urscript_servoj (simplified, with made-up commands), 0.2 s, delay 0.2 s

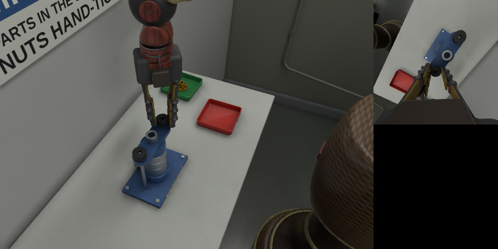R joints -32 18 27 83 0 51 -105, 554 327 176, 0 1 -100, 69 73 0, 30. Torso joints 261. Camera 229 692 670, 39 -56 -73, -82 -57 0
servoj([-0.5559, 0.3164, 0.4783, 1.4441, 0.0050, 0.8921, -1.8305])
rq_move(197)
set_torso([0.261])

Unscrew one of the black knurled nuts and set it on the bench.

servoj([-0.5543, 0.3041, 0.4808, 1.4522, 0.0104, 0.8884, -2.7172])
rq_move(208)
